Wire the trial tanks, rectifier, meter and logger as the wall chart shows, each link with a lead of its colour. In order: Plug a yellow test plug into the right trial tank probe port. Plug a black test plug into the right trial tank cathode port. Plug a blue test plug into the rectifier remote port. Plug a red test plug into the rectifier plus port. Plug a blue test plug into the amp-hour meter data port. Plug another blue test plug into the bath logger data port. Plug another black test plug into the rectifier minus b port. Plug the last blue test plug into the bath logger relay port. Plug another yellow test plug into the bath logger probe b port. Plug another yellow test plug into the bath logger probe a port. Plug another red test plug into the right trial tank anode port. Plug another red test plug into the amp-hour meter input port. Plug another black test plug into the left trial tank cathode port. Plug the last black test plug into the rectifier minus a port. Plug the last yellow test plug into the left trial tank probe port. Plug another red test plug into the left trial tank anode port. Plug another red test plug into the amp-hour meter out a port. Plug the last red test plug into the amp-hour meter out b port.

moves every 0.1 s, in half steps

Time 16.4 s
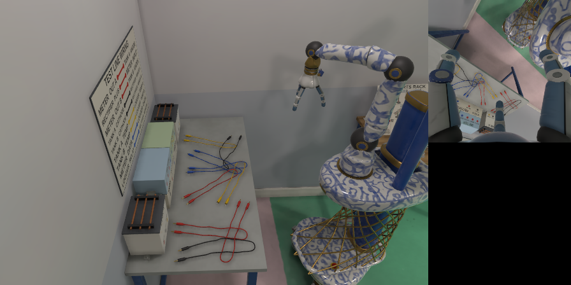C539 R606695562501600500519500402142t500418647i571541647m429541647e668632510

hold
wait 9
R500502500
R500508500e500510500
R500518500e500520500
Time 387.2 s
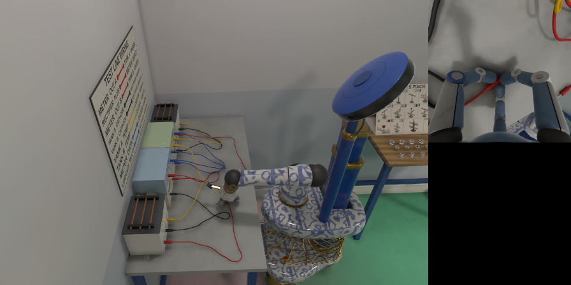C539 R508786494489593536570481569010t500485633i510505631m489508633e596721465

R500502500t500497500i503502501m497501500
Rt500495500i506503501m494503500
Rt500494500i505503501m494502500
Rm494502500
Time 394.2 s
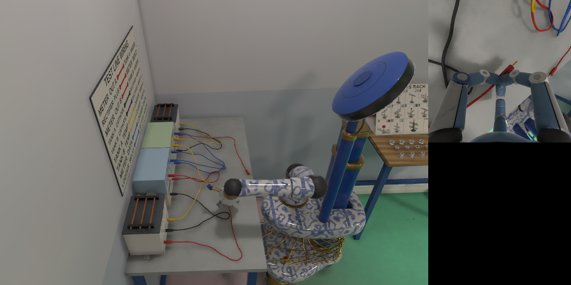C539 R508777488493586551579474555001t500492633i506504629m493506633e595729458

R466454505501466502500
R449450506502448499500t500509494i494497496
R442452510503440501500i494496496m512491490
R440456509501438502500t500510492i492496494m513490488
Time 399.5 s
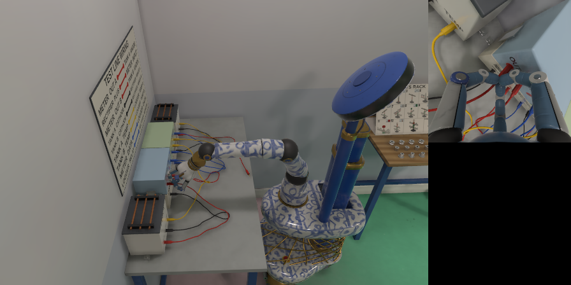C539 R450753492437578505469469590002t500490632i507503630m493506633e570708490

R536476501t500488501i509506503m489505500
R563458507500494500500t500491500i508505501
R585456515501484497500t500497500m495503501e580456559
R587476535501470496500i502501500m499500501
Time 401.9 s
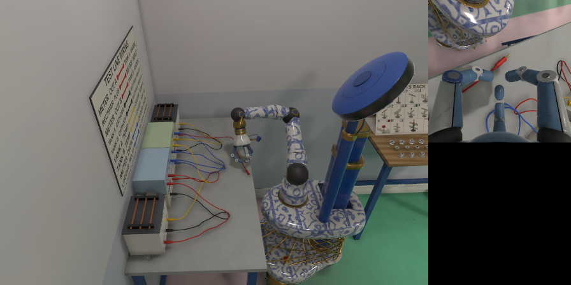C539 R536775546513585450428473436023t500480633i517510632m483509633e602742601

R508510499
hold
hold
hold
hold
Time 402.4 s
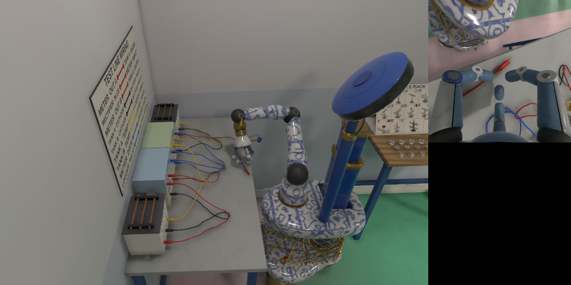C539 R537776546515586450430474434023t500480633i517510632m483509633e603741601

R503506495
R507514489
R510522484
R509526482
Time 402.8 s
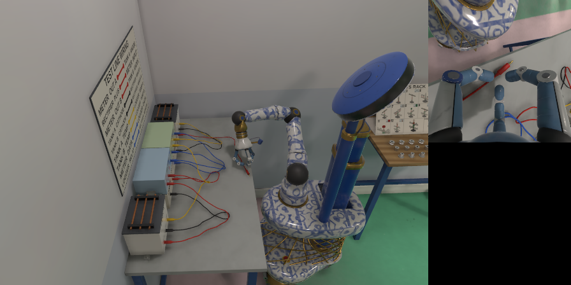C539 R538779544515586450430474434023t500480633i517510632m483509633e603742601

R504526486
R499522490
R498512494
hold
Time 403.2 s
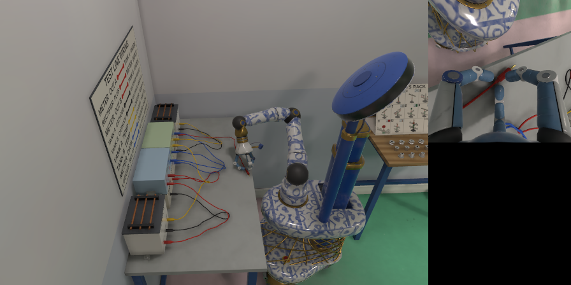C539 R538784542515586450430474434023t500480633i517510632m483509633e603742602

hold
hold
R497502499
R497506497
R497506497
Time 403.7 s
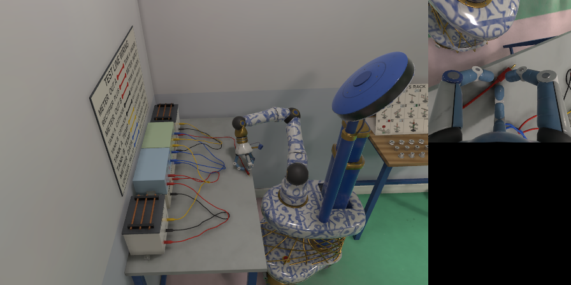C539 R538785541515586450430474434023t500480633i517510632m483509633e603743602

R497506499
R497508499
R497508497
R500498500
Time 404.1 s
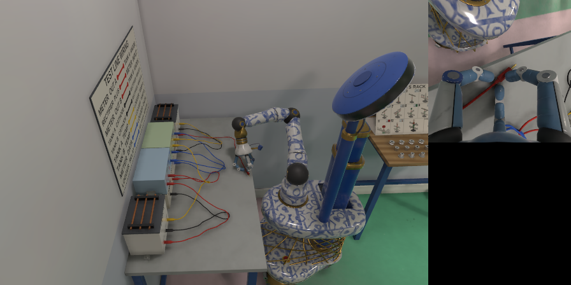C539 R537786541515586451429474434022t500481632i517510632m484509632e602743602

Rm499501500
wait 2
R500500500
hold
Rt500505500i496498500m504498500
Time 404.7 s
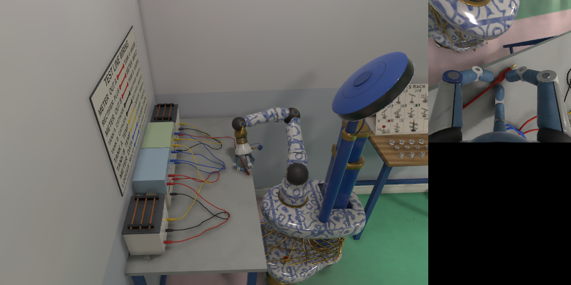C539 R538785541515586450430474434023t500481633i517510632m483510632e603743602

hold
Rt500505500i496498500m504498500
Rt500504500i496497500m504497500
Rt500504500i496497500m504497500
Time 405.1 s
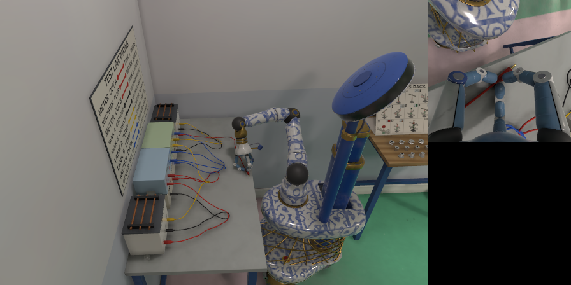C539 R538785541515586450430474434011t500487633i512507633m488507633e603743602

Rt500504500i496497500m504497500
Rt500505500i500501500m504498500
R500502500t500500499i499500499m501500499
Rt500503497i495498497m505497496
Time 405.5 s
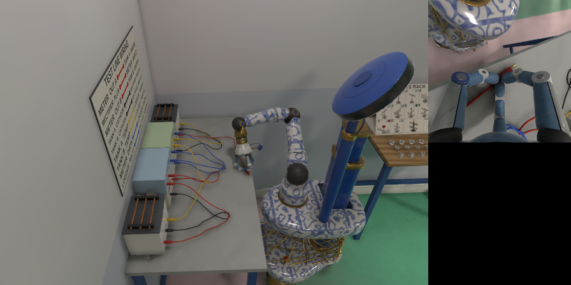C539 R538785541515586450430474434007t500490633i511506632m490506633e603743602

Ri494497497
Ri495497498
R500502500i497498499m505497496
R500504500t500504497
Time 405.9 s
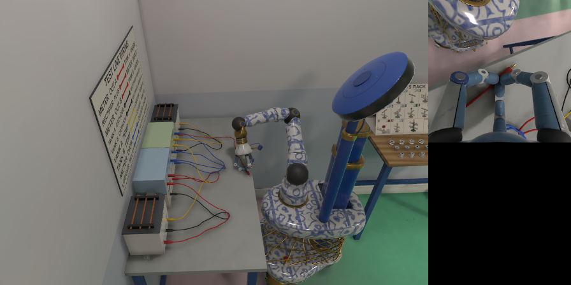C539 R538785541515586450430474434005t500489633i508505630m490506633e603743602

R500506500m505496495
Ri499499501
R500504500t500503498i500499502m504496496
R500498500
R500492500
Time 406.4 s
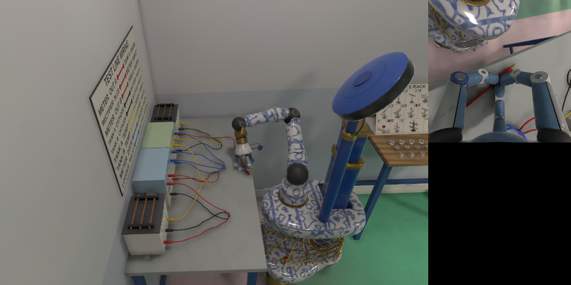C539 R538785541515586450430474434005t500489633i508504630m490506632e603743602

R500484500t500504497i500500502m505496496
R500476500i499499501m506495495
R499474498t500505497i494497497m507496496
R501474497i493497495m507496495
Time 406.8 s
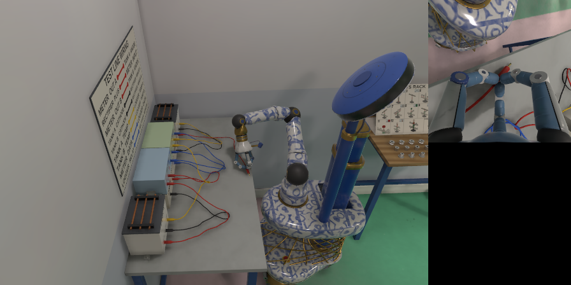C539 R538781541514586450430474434004t500490632i509504632m491505632e603740601

R502480499500498500500t500506496i493497495m508496495
hold
hold
hold
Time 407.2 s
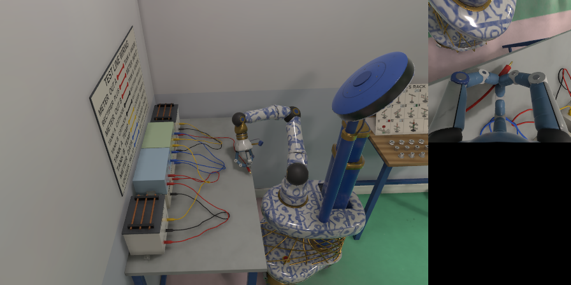C539 R538778541515586451430474433001t500491632i506503630m492506632e603739600

hold
R495480497499506498500t500507495i494496496m509494493
R492458494497514499500
R484440488494528500500e515478487
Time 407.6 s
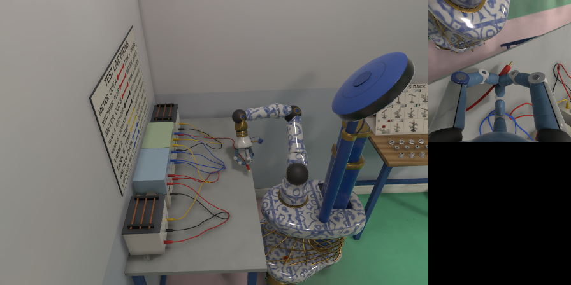C539 R536772540511585448425473440001t500491632i505503630m492506632e603737599

R476428485489544499500t500508495e526472481
R471426480485552499500i493496495m510493492e536466474
R468430479484556501500t500509494i492495494m512492491e541466470
R465432477484558503500t500510493i490494492m513491489e546468466
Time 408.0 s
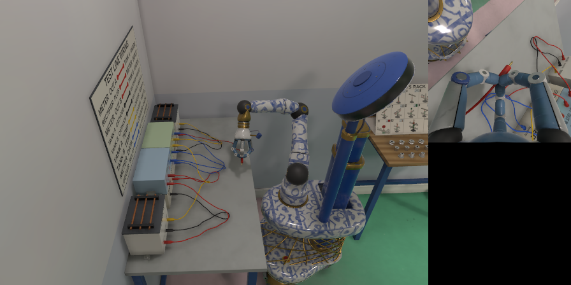C539 R529756535489579440408469477001t500491633i505503630m492506633e610729593

R464436478485558505500t500511492m514491488e547466462
R457442478485560507500i489494491e545464456
R453448479485560507500e541462451
R449454478488560508500e539460444
